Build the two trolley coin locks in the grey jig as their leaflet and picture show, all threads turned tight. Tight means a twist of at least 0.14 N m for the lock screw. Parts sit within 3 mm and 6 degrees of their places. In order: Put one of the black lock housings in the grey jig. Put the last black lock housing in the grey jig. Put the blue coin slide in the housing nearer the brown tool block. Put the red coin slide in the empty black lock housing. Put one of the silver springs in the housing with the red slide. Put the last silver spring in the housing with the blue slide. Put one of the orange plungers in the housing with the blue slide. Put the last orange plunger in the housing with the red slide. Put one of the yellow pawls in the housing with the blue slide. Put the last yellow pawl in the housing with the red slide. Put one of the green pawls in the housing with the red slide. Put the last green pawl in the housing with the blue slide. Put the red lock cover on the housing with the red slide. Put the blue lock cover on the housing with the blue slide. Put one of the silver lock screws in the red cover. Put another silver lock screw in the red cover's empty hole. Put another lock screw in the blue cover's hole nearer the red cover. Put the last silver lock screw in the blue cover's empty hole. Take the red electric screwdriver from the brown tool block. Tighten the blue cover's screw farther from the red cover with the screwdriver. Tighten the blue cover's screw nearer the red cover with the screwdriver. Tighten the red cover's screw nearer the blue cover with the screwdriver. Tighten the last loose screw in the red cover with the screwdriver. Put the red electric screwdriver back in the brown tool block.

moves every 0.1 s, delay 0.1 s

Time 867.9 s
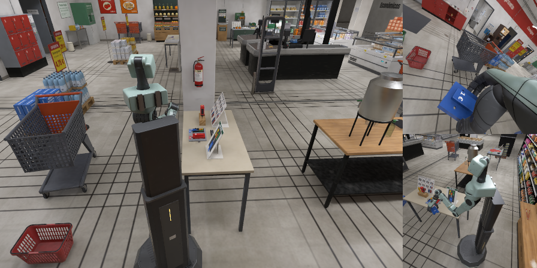C531 R401745681500600499408500540072t520508649i531599650m508599650r487552567e421731601

B500500564
B500500562
B500500560
B500500557
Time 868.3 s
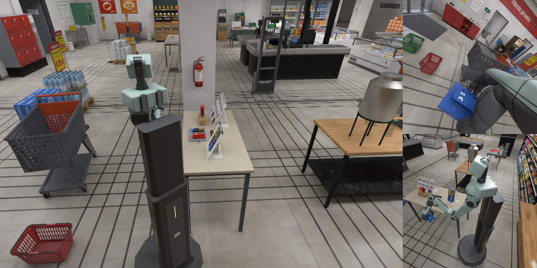C531 R372745674500600499402500521072t520508649i531599650m508599650r487552567e407731599

B500500555
B500500552
B500500548
R501499500 B500500544
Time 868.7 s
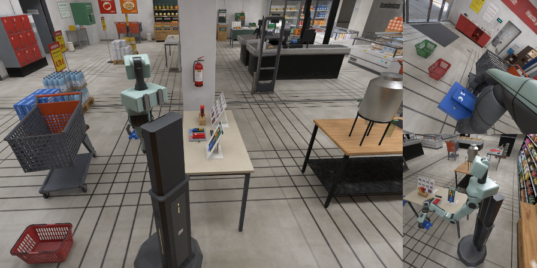C531 R353745665500600499400500507072t520508649i531599650m508599650r487552567e399731597

B500500541
B500500537
B500500532
B500500528
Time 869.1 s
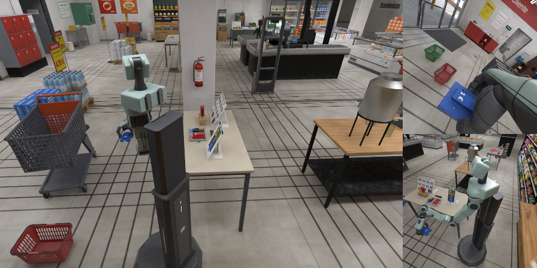C531 R336745654500600499400500494072t520508649i531599650m508599650r487552567e390731592

B500500524
R501500501 B500500520
B500500515
Rt499518499 B500500510
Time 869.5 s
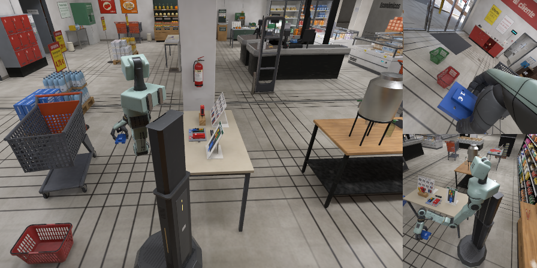C531 R329745649500600499401500488072t520508649i531599650m508599650r487552567e387731590

B500500505
B501500499
B506500493
B512500485
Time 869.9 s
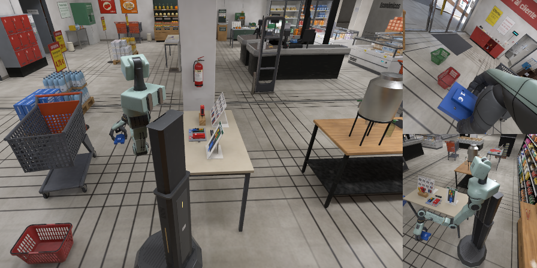C531 R328745649500600499401500487072t519508649i531599650m508600650r487552567e386731590

B518500477
R499501502 B523499470
B529499463
Rt502519499i499491499 B534499458
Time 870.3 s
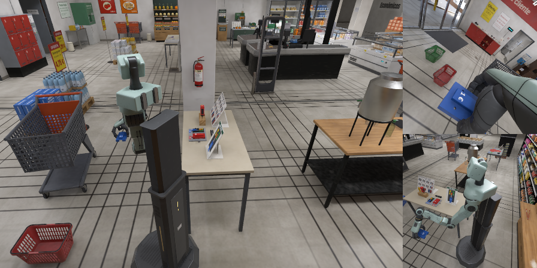C531 R329745660500600499400500495072t519508649i531599650m508600650r487552567e383731596

B539498452
B543498447
B547498444
B549497440
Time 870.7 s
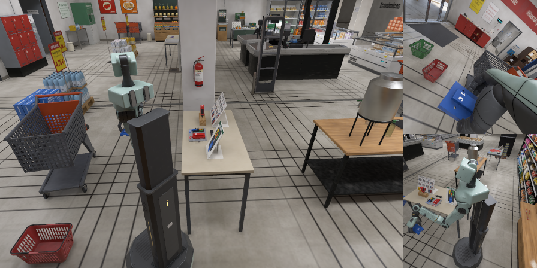C531 R335745685500600499401500512072t519508649i531599650m508600650r487552567e377731614

R501500501 B551497436
B553497435
B554497434
B553497434
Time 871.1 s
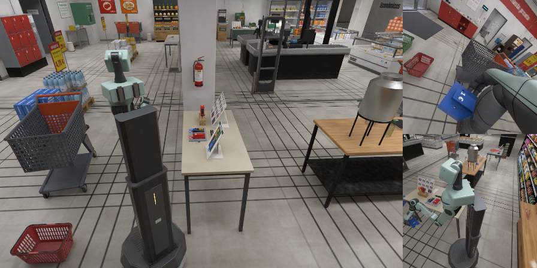C531 R348745712500600499405500532072t519508649i531599650m508600650r487552567e375731634

B553496435
B552497437
B550497441
B547497442
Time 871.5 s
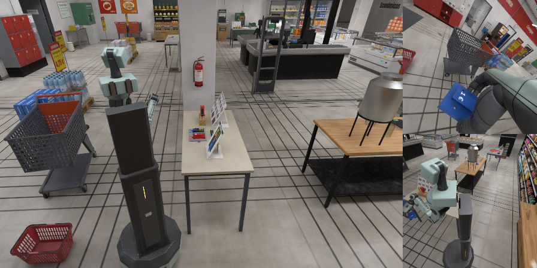C531 R365745736499600499413500550072t519508649i531599650m508600650r487552567e376731654

B543497446
B539498453
R500499499 B535498459
B530498464
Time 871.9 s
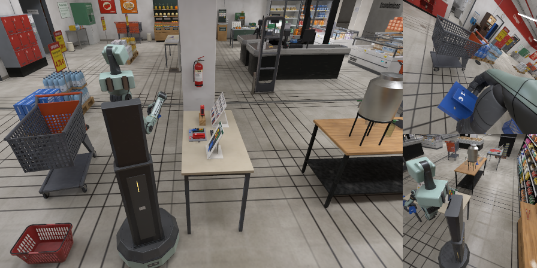C531 R380745750499600499421500561072t519508649i531599650m508600650r487552567e379731666

B524499471
B519499479
B513499484
R499499499 B507499491
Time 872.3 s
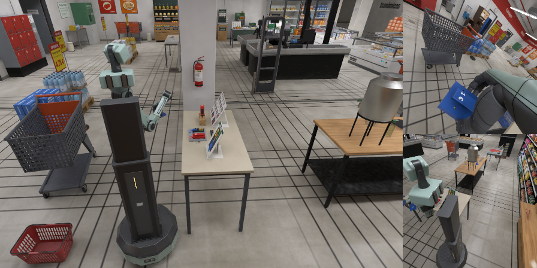C531 R391745759499600499427500568072t519508649i531599650m508600650r487552567e382731676

hold
R499499498
hold
hold
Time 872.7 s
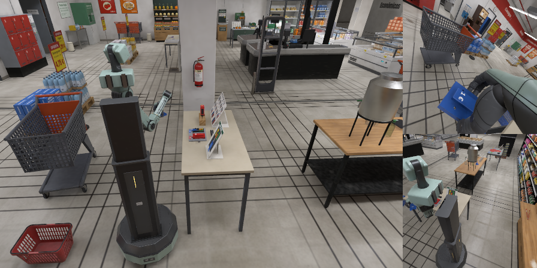C531 R391745759499600499427500568072t519508649i531599650m508600650r487552567e382731677

hold
hold
hold
hold
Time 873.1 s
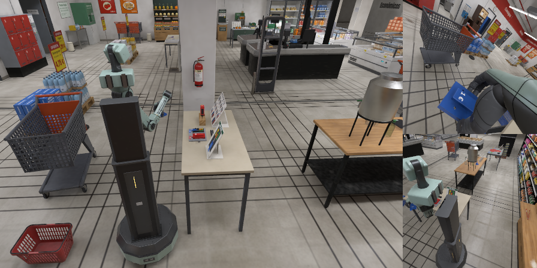C531 R391745759499600499427500568072t519508649i531599650m508600650r487552567e382731677

B502500498
B508500491
B518500482
B527499474
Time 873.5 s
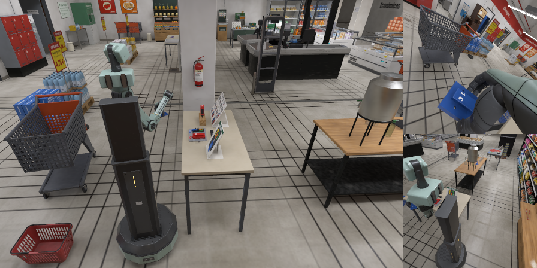C531 R396744760499600499430500571072t519508649i531599650m508600650r487552567e384731680

B535499468
R501501503 B542499461
R501500501 B548499453
B553498445
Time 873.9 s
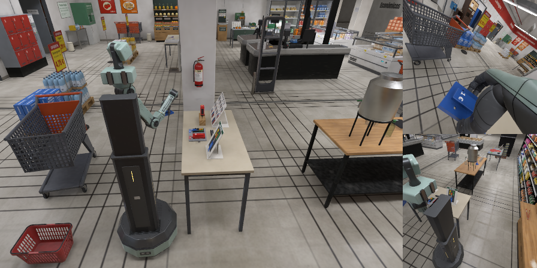C531 R409745772499600499438500578072t519508649i531599650m508600650r487552567e388731690

B556497440
B558497438
B558497439
B557497439
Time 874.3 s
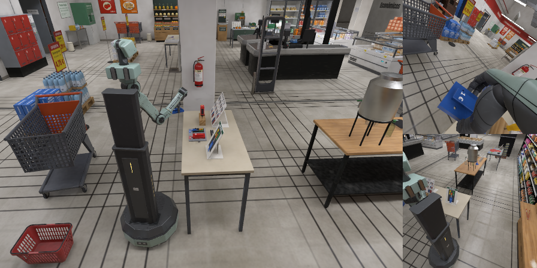C531 R435745785499600499453500588072t519508649i531599650m508600650r487552567e399731708

B553497442
R500499498 B549498446
B544498453
B538498459
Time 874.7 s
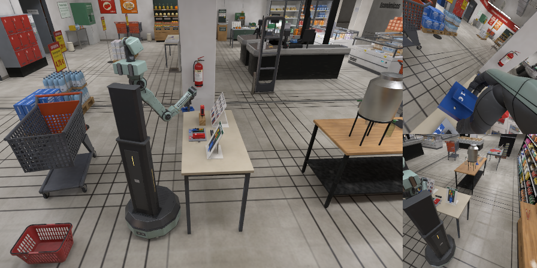C531 R464745793498600499471500596072t519508649i531599650m508600650r487552567e415731727

B530499468
R499499499 B521499479
B512500487
R497498499
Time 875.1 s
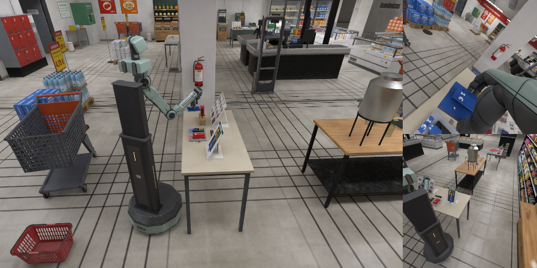C531 R475745796498600499478500598072t519508649i531599650m508600650r487552567e422731732

hold
hold
hold
hold
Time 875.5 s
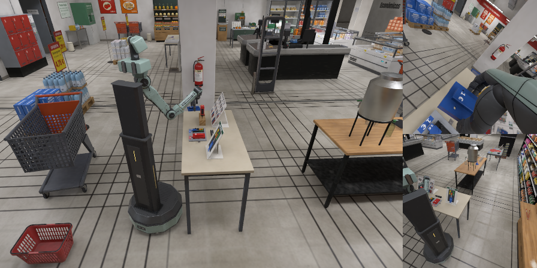C531 R475745795499600500478500598072t519508649i531599650m508600650r487552567e422731732

hold
hold
hold
R505499495
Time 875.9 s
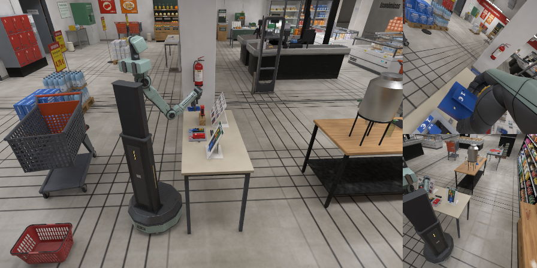C531 R475745795499600500479500598072t519508649i531599650m508600650r487552567e422731732

R511501491500501500500
R517505487500502500500
R519511484500503500500
R515525487500503500500
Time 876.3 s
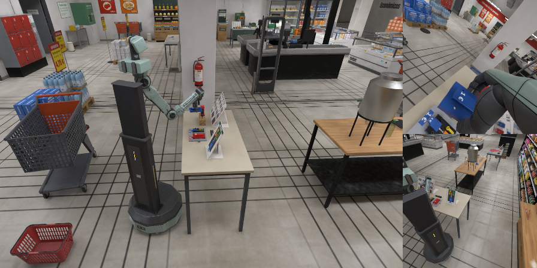C531 R482748790498600500481500598072t519508649i531599650m508600650r487552567e424730730

R510540491500503500500
R506548495500504500500
R504551497500504499500
R502550498500504499500t500519499
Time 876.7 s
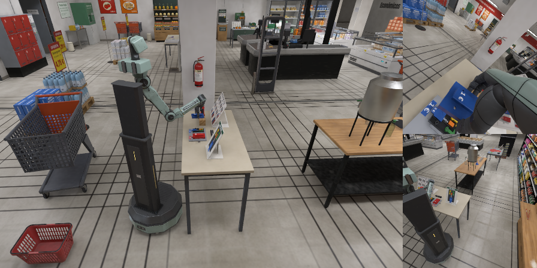C531 R485764787497600500486500599072t519508649i531599650m508600650r487552567e421733727

R501548498500504499500
R501542498500503499500
R500537499500503499500
R500532500500503499500
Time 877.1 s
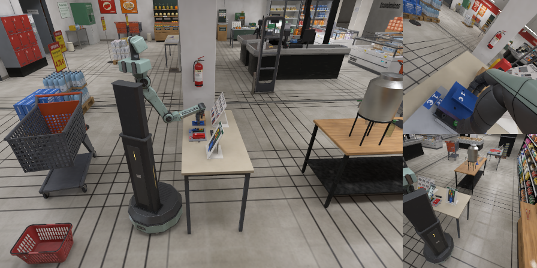C531 R486785786498600500491500600072t519508649i531599650m508600650r487552567e416735725

R499529500
R499523500500501500500
R500518500500502500500
R500512500500501499500
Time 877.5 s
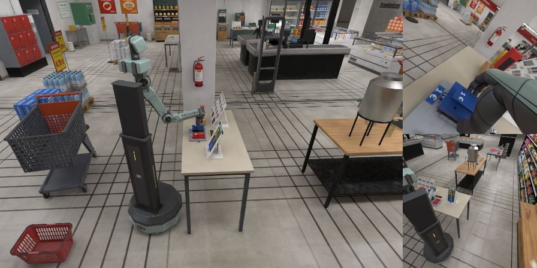C531 R486797786497600500494500600072t519508649i531599650m508600650r487552567e415736724

R499508500
R500504500
R500501500
hold
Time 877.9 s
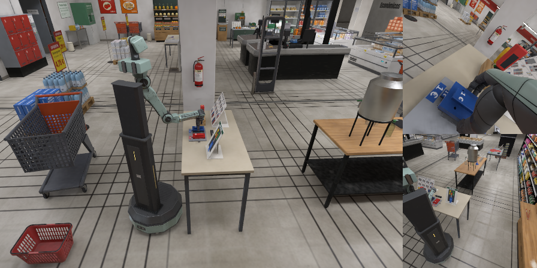C531 R486800786498600499494500600072t519508649i531599650m508600650r487552567e415736724

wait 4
R499501501501500499500
R499502501501501498500
R499503501500501498500
R500504501
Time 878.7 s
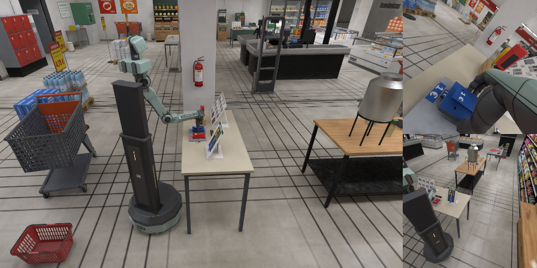C531 R486801786500600500495500600072t519508649i531599650m508600650r487552567e413737724

R500504500
R500503500
R500503500
R500503500
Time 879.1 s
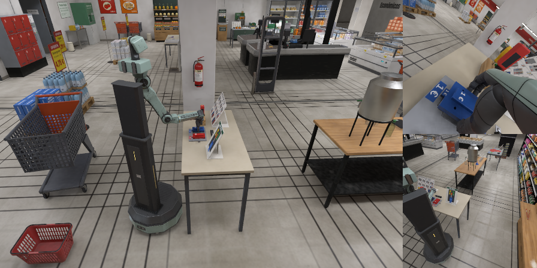C531 R486802787500600500495500600072t519508649i531599650m508600650r487552567e413737724

R500502500
R500501500
hold
hold
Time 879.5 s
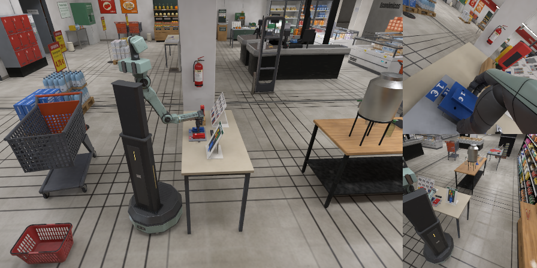C531 R486803787500600500495500600072t519508649i531599650m508600650r487552567e413737724

Rt502519499m500490498
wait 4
Rt500509500i500495500m500495499
Rt499500500i500499500m500499500
Rt500499500i500501500m500501500
hold
Rt501500500i500502500m500501500
Rm500501500
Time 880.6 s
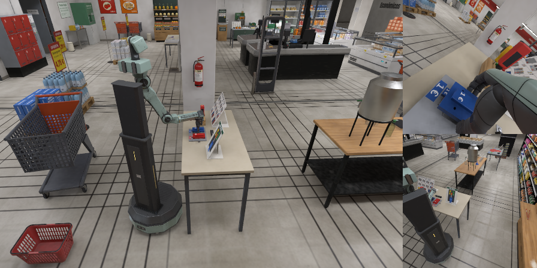C531 R486803787500600500495500600076t519506649i531601650m508601650r487552567e413737724

Rt500496500i500505500m500506500r500500501
Rt500493500i500508500m500509500r500498505
Rt500495500r500499506
Rt500499500r500499506
Rt500502500r500499506
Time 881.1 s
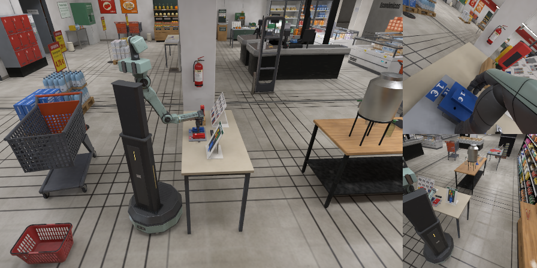C531 R486803787500600500495500600089t520500649i531608650m508609650r487551571e413737724

R500498500r500498505
R500496500r500498504
R500494500r500499503
R500491499
